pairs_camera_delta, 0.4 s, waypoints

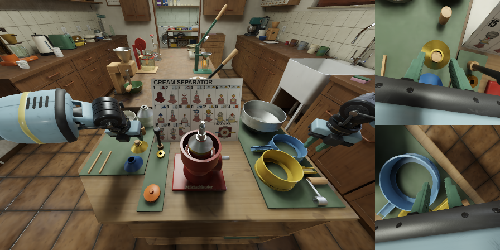R 502 85 500, 10 63 77, 86 33 -38, 28. L -229 56 543, -1 43 90, 100 -1 1, 46. Base. Head 0 42. Camera 1288, 0 -74 -67

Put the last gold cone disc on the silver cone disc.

R: position x=+0 y=+0 z=+0 | L: position x=+0 y=+30 z=+27 rotation rx=+0.1 ry=-0.1 rz=-0.1 | base forward=+0 left=+0 turn_left=+0.0
